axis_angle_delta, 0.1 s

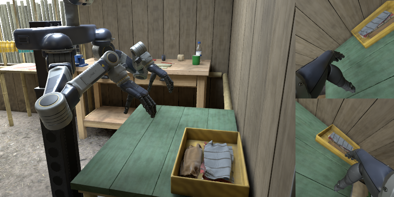R 397 -181 213, 0 0 -100, 100 -1 0, 96, tips 15 -12 123, 21 104 125, 4 106 125, -12 107 121, -28 104 103. L 408 159 214, 0 0 -100, -100 1 0, 96, tips 15 12 123, 21 -106 124, 4 -106 125, -12 -106 121, -28 -105 102. Base. Camera 681 -1103 580, -25 92 -30, 97 25 -2

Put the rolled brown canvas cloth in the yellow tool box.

done
